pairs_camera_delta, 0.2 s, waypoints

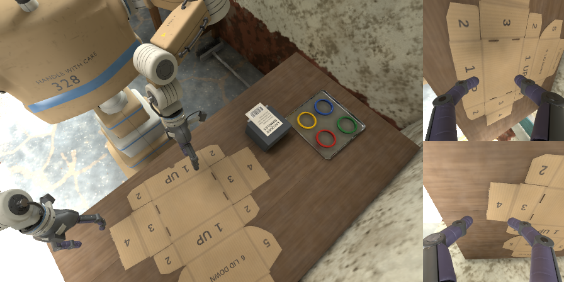R -332 255 584, 22 54 81, 80 -57 16, 56, tips 0 -42 146, 0 31 147. L -68 52 665, 19 72 67, 49 52 -70, 57, tips 0 42 146, 0 -31 147. Base. Camera 1585, -3 -36 -93

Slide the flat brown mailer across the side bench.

R: position x=+33 y=+27 z=+7 rotation rx=-3.0 ry=+3.3 rz=-0.4 grip=-16 thumb thumb_x=+0 thumb_y=+12 thumb_z=+0 index index_x=+0 index_y=-6 index_z=+0 | L: position x=+48 y=+23 z=+4 rotation rx=-9.5 ry=-12.6 rz=-11.0 grip=-14 thumb thumb_x=+0 thumb_y=-11 thumb_z=+0 index index_x=+0 index_y=+6 index_z=+0 | base forward=+0 left=+0 turn_left=+0.0
